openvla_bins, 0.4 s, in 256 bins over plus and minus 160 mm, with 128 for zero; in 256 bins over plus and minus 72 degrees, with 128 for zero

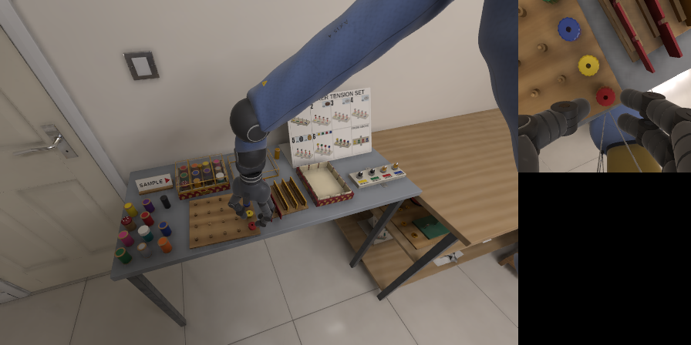R -24 142 692, -1 73 69, 96 21 -20, 31, tips 0 -27 177, 15 26 178, -15 26 178. Base. Head 4 43. Camera 655, 0 -73 -69

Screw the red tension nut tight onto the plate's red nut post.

127 136 135 128 128 128 53 128 128 128 128 128 128 128 128 128 128 128 128 128 128
